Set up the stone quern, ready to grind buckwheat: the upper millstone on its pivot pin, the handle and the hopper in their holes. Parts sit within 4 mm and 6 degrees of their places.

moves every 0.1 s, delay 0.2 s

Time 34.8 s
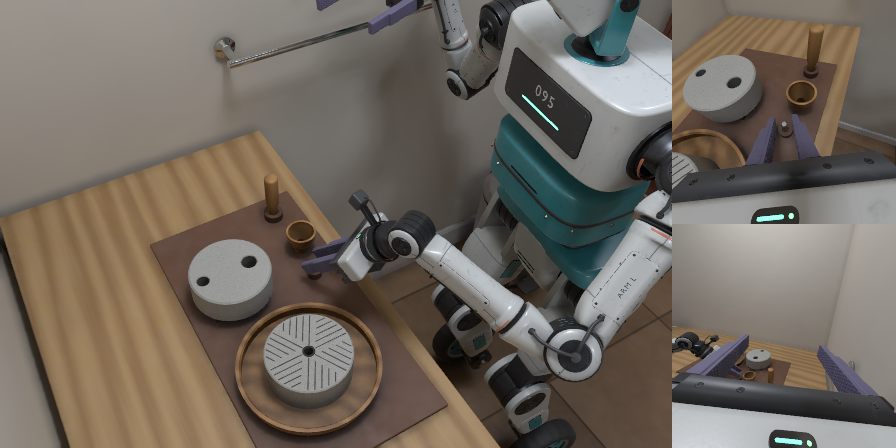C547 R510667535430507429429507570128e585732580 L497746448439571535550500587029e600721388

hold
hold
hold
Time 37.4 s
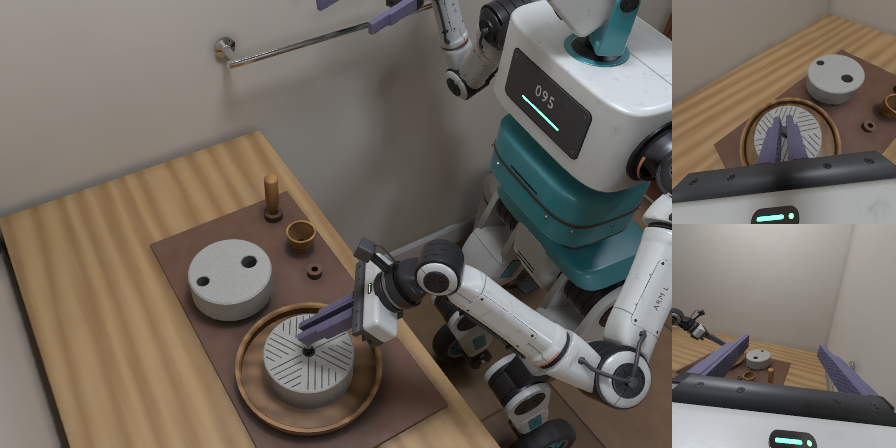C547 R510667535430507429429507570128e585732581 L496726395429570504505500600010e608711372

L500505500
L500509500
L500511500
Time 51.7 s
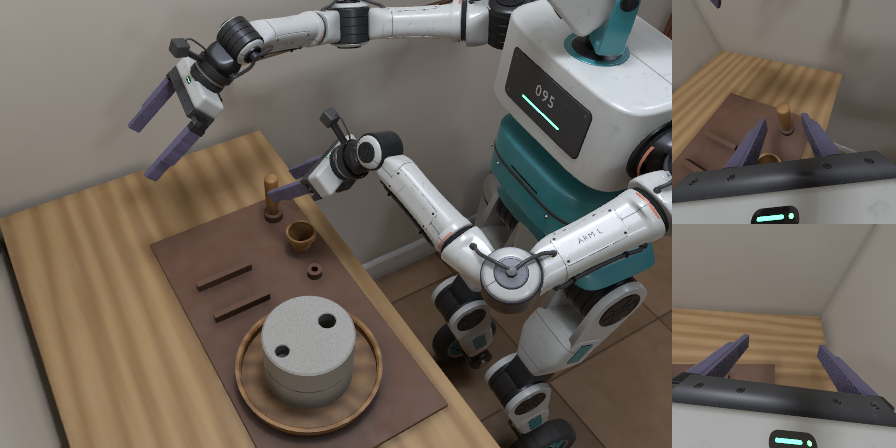C547 R421699470432567470460500592128e513678545 L482728481435567536548500587064e573695400

L498503502500500500494
L493508505
L487514507500500500485
L484517510
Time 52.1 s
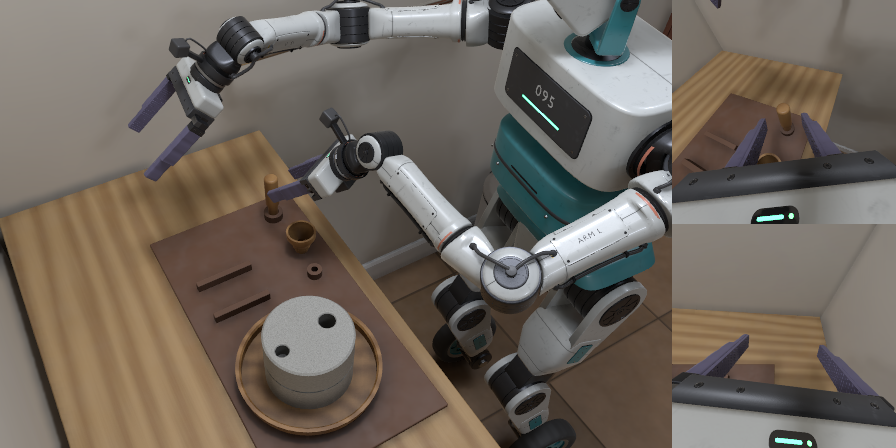C547 R421699470432567470460500592128e513678545 L482728482435567536548500588064e573695400

L485516509500500500497
L487514508
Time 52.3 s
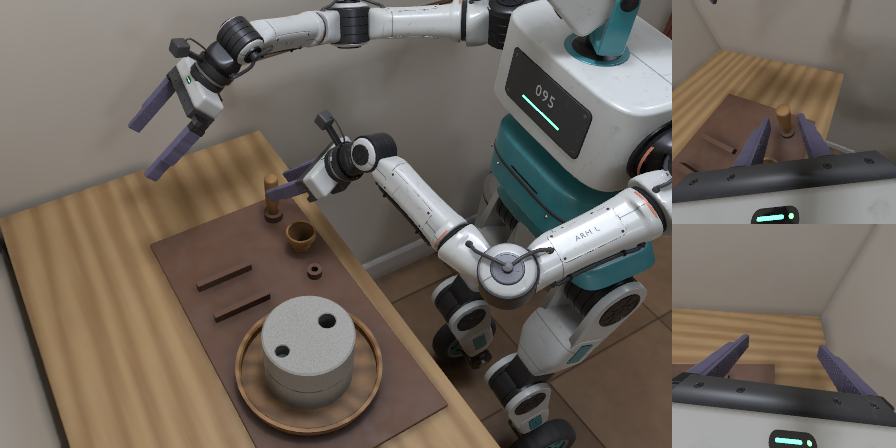C547 R421699470432567470460500592128e513678545 L478732483435567536548500588049e572696405

L490510506
hold
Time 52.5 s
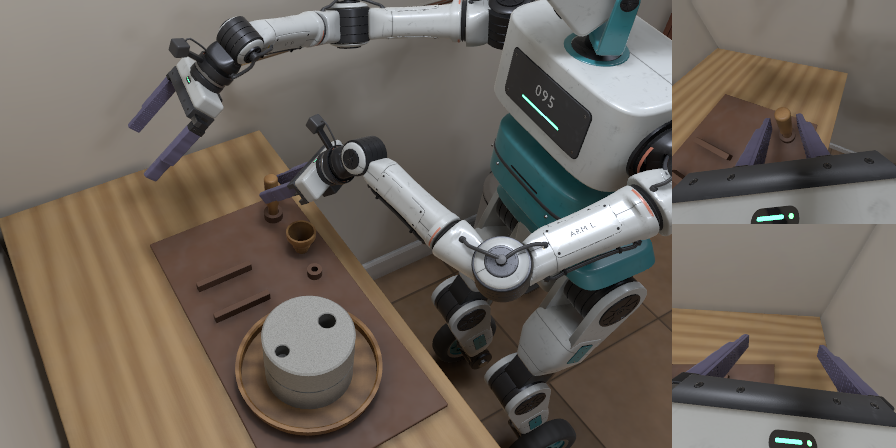C547 R421699470432567471460500592128e513678545 L475736486435567536549500587046e571696409

hold
L500500499500500500470
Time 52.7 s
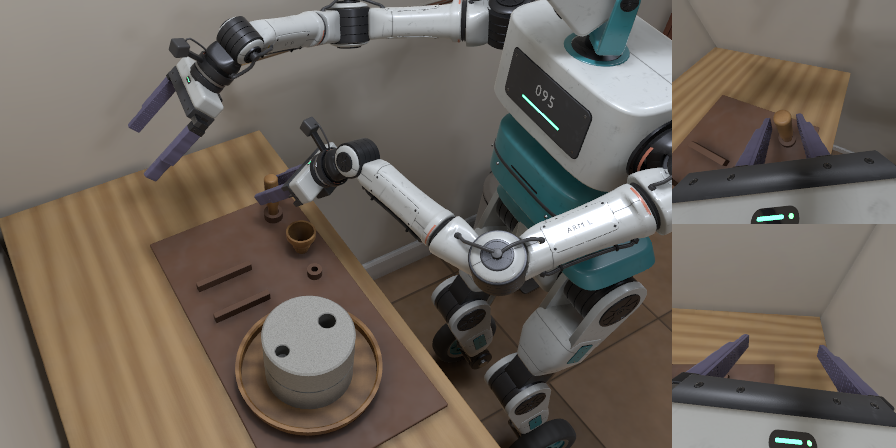C547 R421699470432567470460500592128e513678545 L473737487435567536549500587046e571696410

hold
L500500500
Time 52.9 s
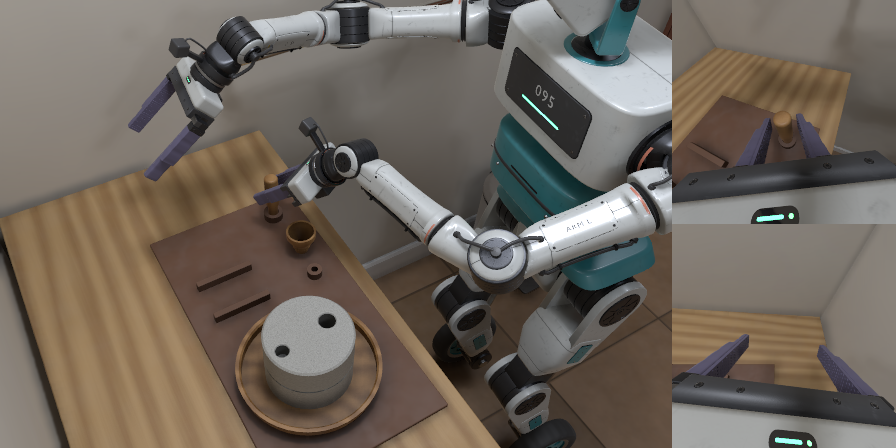C547 R421699470432567470460500592128e513678545 L473737487435567536549500587046e571696410

hold
hold
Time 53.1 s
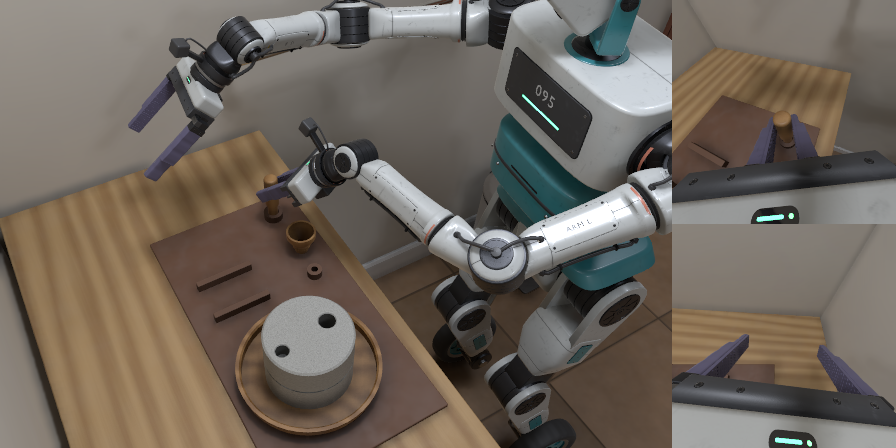C547 R421699470432567470460500592128e513678545 L473738487435567536549500587026e571696410

hold
L500490500
L500480498
L501471487500499500500
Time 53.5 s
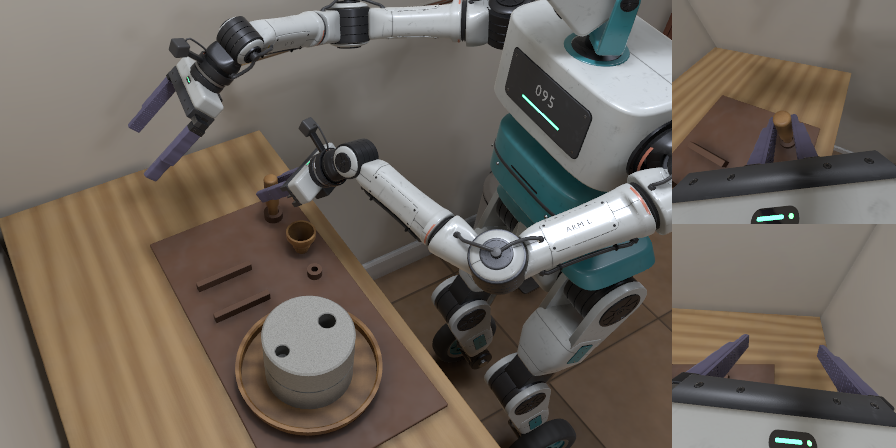C547 R421699470432567470460500592128e513678545 L473738487435567536549500587026e571696410

L503467474500497500500
L503469462500495499500
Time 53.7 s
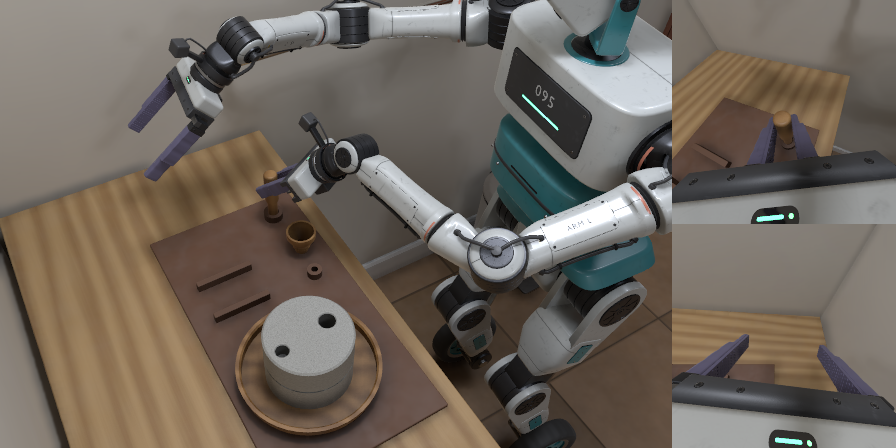C547 R421699470432567470460500592128e513678545 L473732486435567536548500587026e570693408

L504474456500494499500
L504477453500493500500
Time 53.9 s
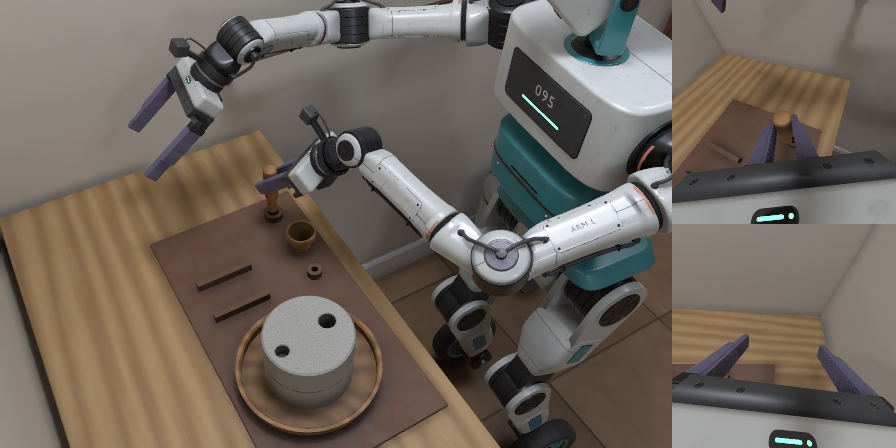C547 R421699470432567470460500592128e513678545 L474724479434567534546500589026e571690401

L505480451500493499500
L505482450499493499500
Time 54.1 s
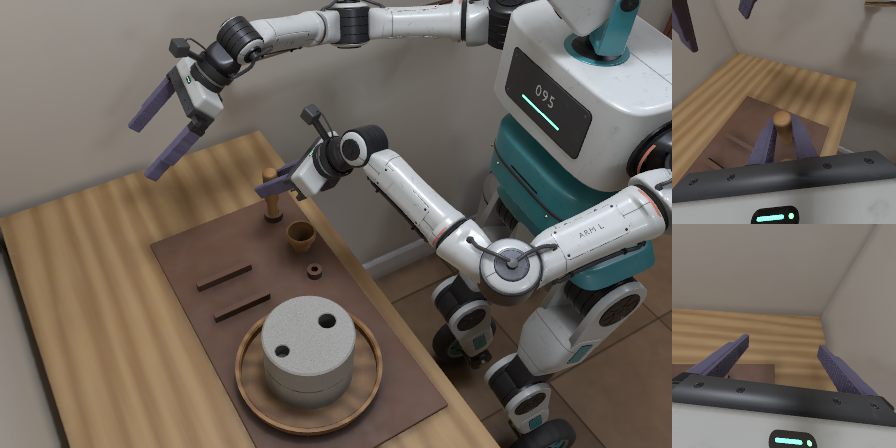C547 R421699470432567470460500592128e513678545 L475720471433568531542500591026e572689398

L504483449499492500500
L504485449500491500500
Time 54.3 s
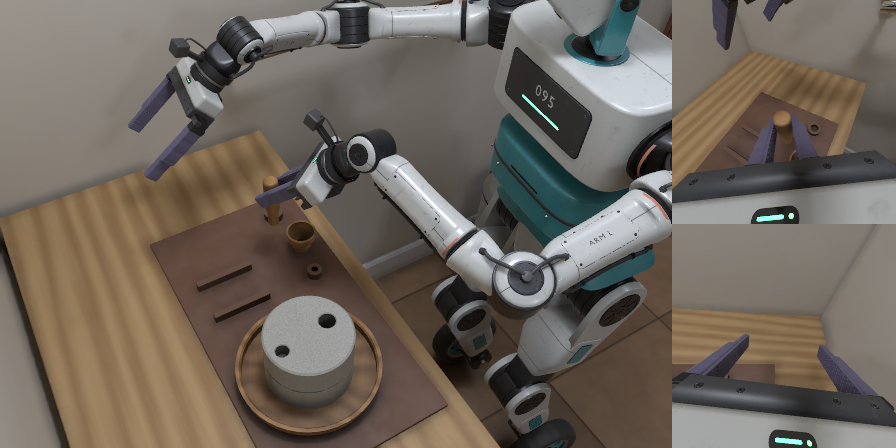C547 R421699470432567470460500592128e513678545 L476715460432568528537499593026e575688391

L505485449500491499500
L505486448500491499500e516489476
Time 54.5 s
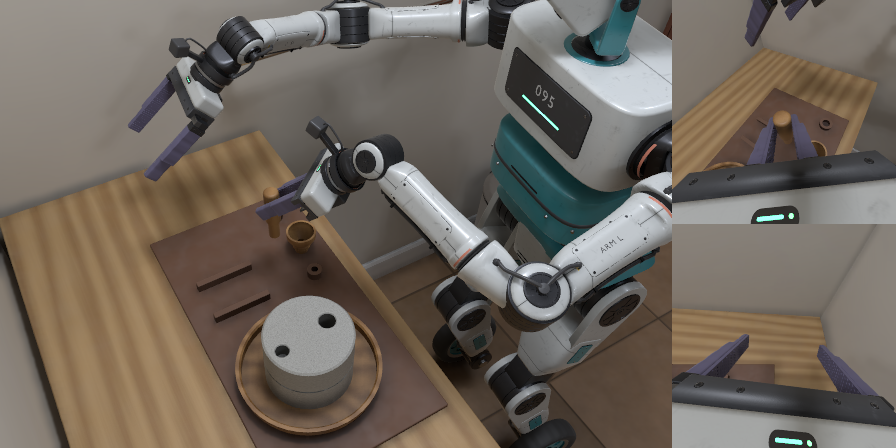C547 R421699470432567470460500592128e513678545 L477712449430568523532500595026e578686385

L505487448500491500500
L505489448500492500500
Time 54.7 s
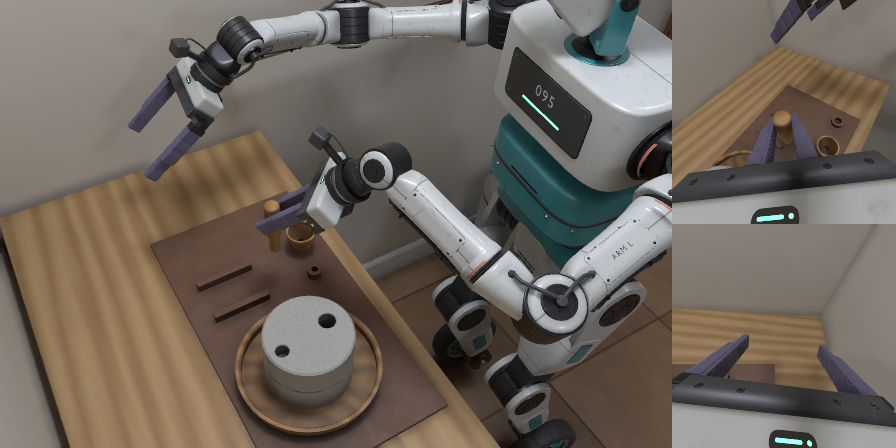C547 R421699470432567470460500592128e513678545 L479707435429568517524500597026e584683377

L505490448499492501500
L505491448499492501500
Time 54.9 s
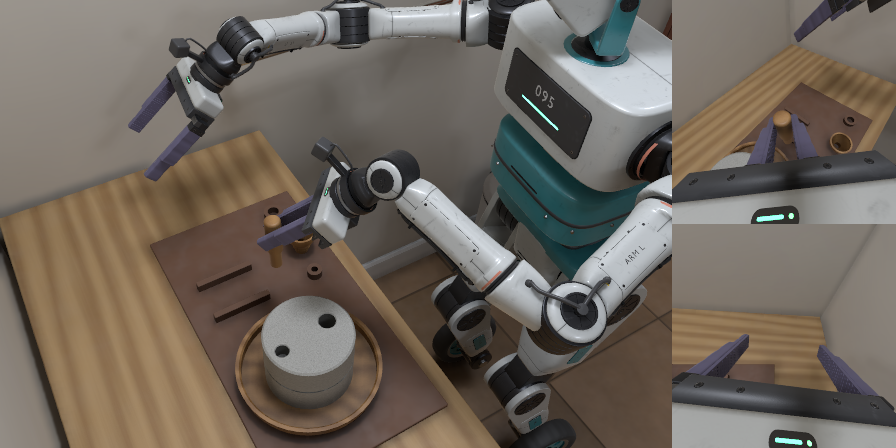C547 R421699470432567470460500592128e513678545 L480705426428568514518499598026e586682374

L505493448500493500500
L505496449500494500500
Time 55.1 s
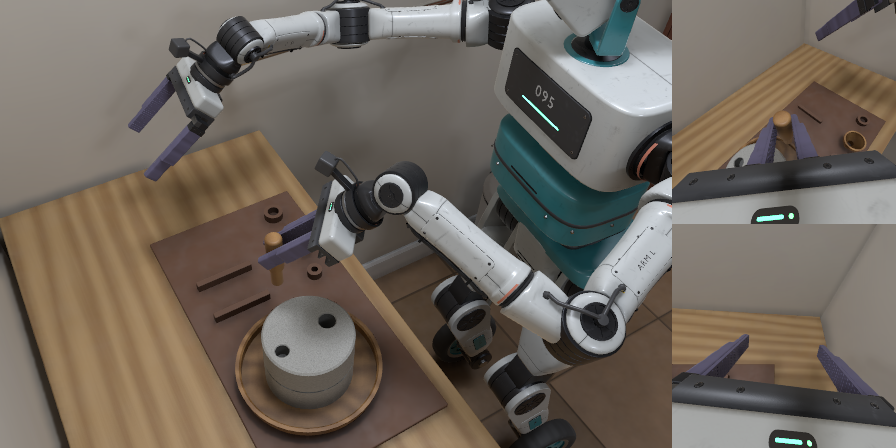C547 R421699470432567470460500592128e513678545 L482703411427568508511500599026e593681368

L505499453500495501500
L503504464500496501500
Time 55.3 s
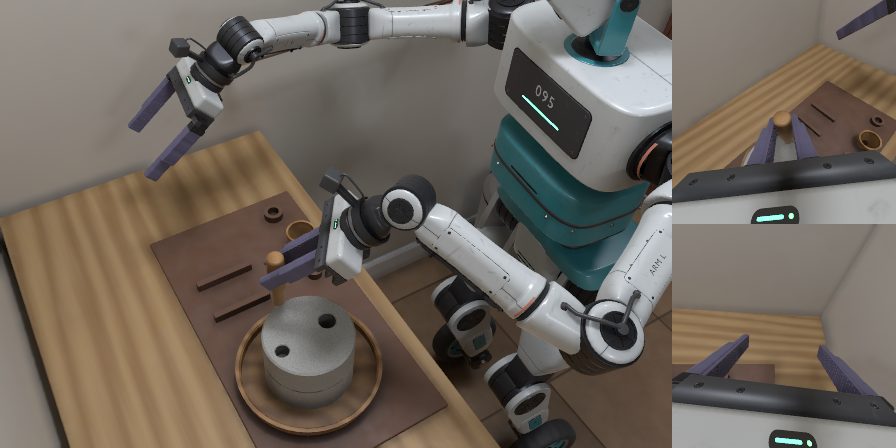C547 R421699470432567470460500592128e513678545 L483701403427568505507500600026e595681366

L502507477
L501506489
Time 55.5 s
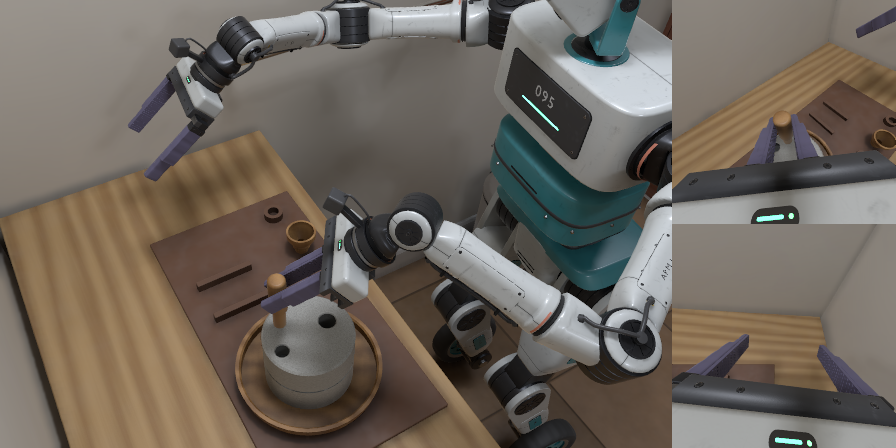C547 R421699470432567470460500592128e513678545 L484701392426567502503500600026e599681363

hold
hold
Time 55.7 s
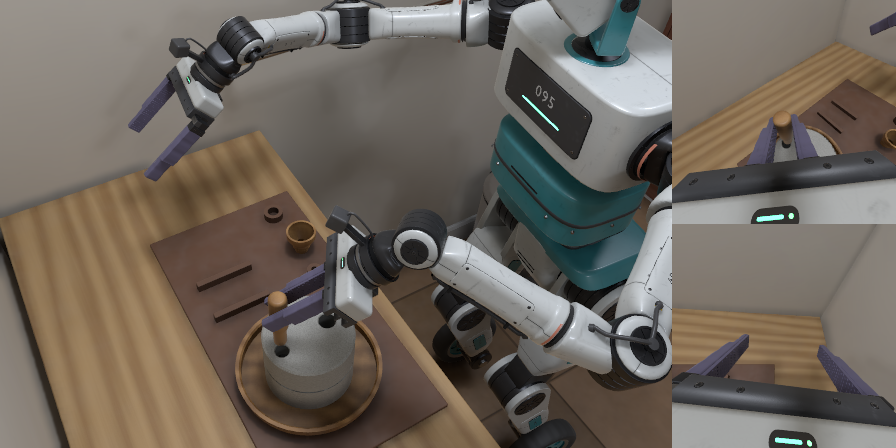C547 R421699470432567470460500592128e513678545 L485703387426567501502500600026e602682362

hold
hold
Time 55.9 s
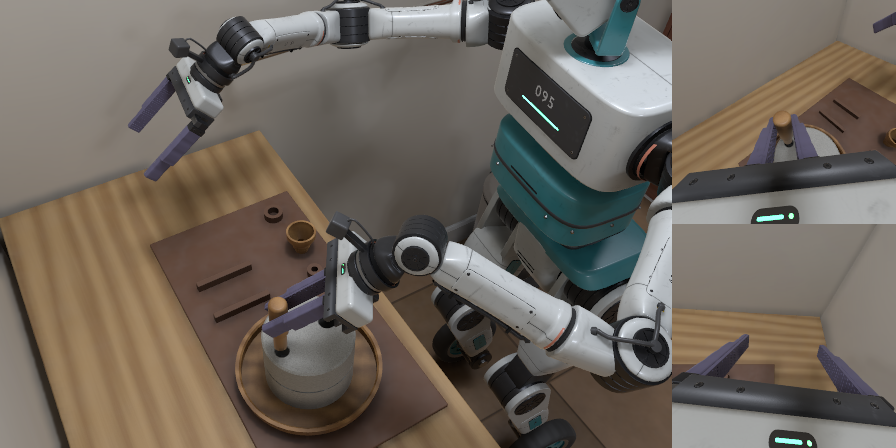C547 R421699470432567470460500592128e513678545 L485703386426567501502500600026e602682362

hold
L500500501
hold
L500500501
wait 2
